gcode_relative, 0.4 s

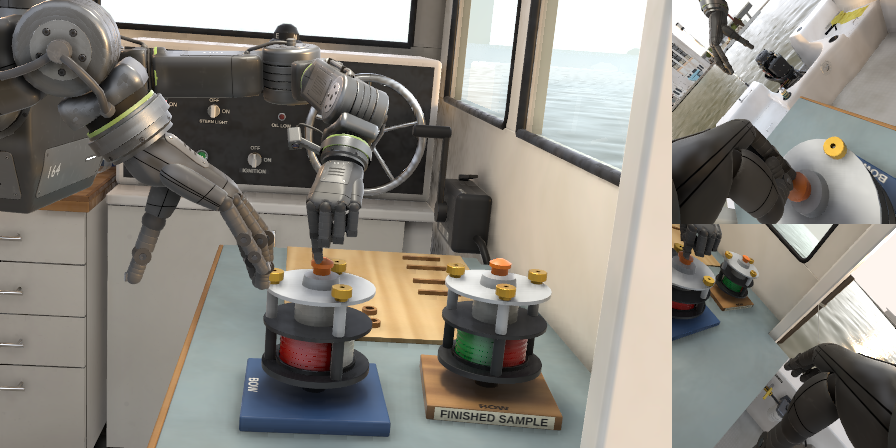R 421 -441 269, 0 1 -100, 94 34 0, 81, tips 13 -10 103, 18 89 104, 3 90 105, -11 90 102, -24 88 86. L 480 -101 199, 0 -2 -100, 9 100 -2, 0, tips 18 -37 68, 14 -41 105, 5 -37 63, -8 -34 56, -19 -33 51. Base. Camera 596 -1067 467, -10 97 -23, 99 12 7

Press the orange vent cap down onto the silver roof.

T2 G91 G1 X-0.7 Y-1.6 Z18.0 A-0.4 B0.0 C0.0 S0.0
